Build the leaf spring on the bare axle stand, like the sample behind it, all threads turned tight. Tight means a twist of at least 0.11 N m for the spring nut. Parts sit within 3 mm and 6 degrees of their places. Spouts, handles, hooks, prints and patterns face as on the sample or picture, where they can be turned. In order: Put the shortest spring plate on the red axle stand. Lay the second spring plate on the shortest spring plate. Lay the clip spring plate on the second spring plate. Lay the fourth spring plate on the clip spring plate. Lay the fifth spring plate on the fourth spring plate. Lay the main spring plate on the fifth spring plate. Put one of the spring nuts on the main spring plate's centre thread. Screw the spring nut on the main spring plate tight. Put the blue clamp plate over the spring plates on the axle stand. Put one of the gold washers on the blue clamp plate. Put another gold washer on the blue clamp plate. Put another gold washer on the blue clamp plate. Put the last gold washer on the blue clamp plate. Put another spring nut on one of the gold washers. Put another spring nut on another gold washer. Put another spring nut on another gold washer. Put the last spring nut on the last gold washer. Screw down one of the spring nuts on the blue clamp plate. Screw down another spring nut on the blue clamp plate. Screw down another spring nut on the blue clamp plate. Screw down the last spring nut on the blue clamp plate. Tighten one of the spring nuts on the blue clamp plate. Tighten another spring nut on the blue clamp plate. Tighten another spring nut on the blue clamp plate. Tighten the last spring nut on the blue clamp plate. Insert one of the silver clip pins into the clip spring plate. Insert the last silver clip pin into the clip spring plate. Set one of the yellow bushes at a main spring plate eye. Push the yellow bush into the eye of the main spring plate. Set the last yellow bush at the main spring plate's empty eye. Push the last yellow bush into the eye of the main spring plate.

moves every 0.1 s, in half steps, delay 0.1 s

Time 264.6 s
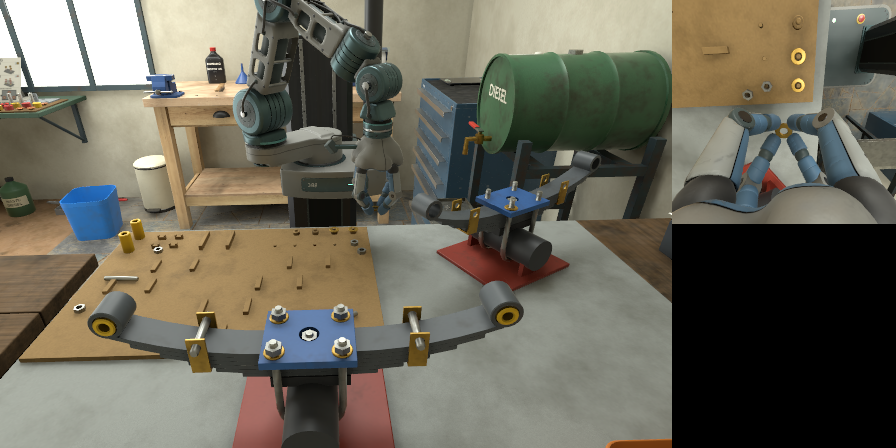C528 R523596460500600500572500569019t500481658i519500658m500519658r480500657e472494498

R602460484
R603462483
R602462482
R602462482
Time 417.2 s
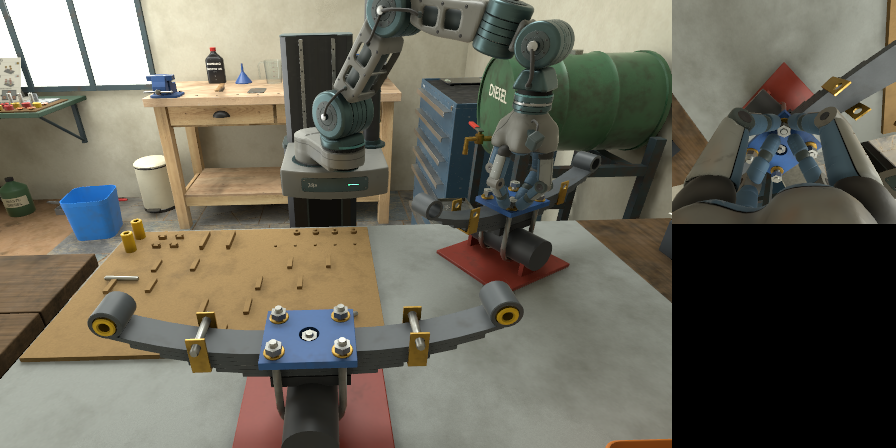C528 R581579426500600500453500588018t500482657i520500657m500519657r480500657e530501476

R498498501500570500500t500501500i499500500m500498500r502500500
R499498503500592500500t500504498i494500497m500495498r505500497
R500500500500604500500t500508496i489500494m500490495r511500494e513494513
R500502500500606500500t500511494i486500492m500486492r514500492
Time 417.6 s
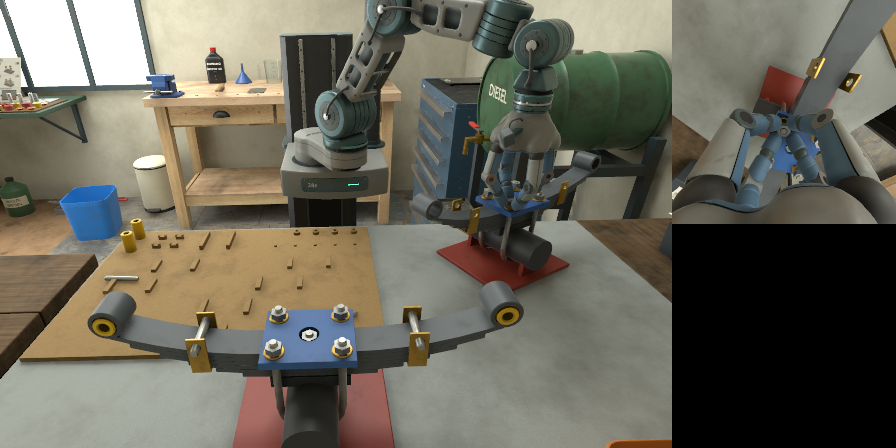C528 R581578426500600500500500600015t500482658i518500658m500517657r483500658e531500477

R500500500500606500500t500510495i487500493
R498500501500606500500m500488493
R498498501501606502500r512500494
R498498501501606502500
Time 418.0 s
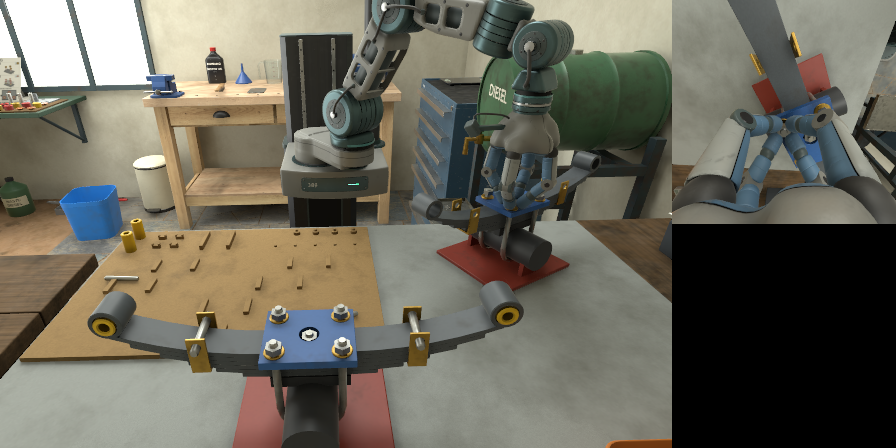C528 R581579426501600500571500571013t500484657i516500656m500516656r484500656e533499479

R498500501500606500500
R499498503500606500500
R499498503500606500500
R499500503501604502500
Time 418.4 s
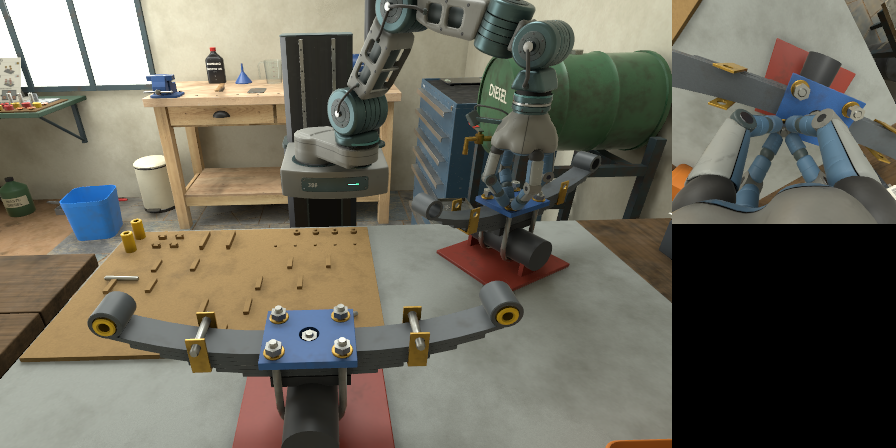C528 R581579426500600500600500500013t500484657i516500656m500516656r484500656e535499481

R499498503500604500500
R499498503500606500500
R499498503500606500500
R501498502500606500500e514504510
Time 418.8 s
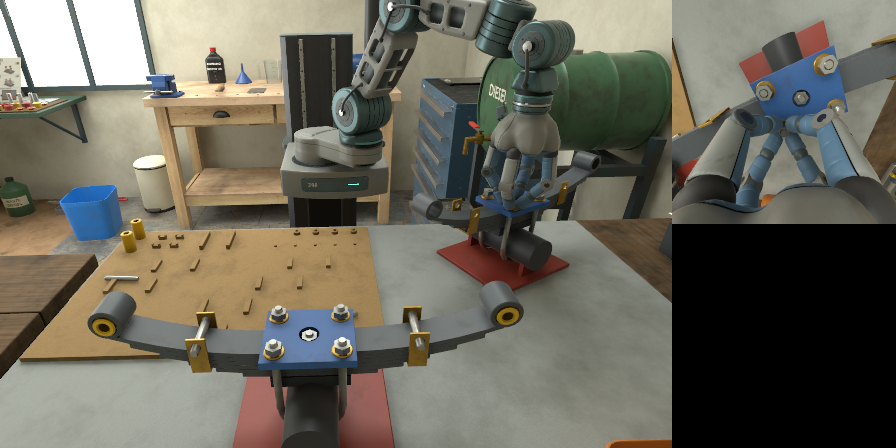C528 R581579426500600500571500429013t500484657i516500656m500516656r484500656e537499482

R501498502500606500500
R499498503500606500500
R501500502502606499500
R501498502500606500500
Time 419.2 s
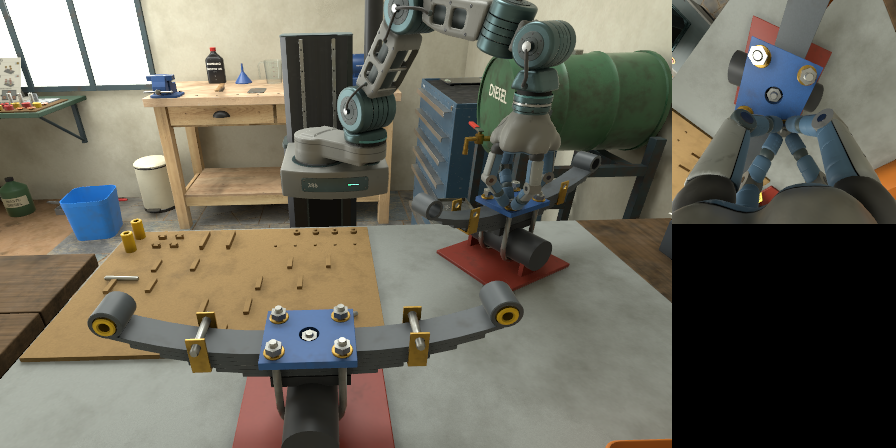C528 R581579426500600500500500400013t500484657i516500656m500516656r484500656e539500484

R501498502500606500500
R501498502500606500500
R501498502500606500500
R501498502500604500500
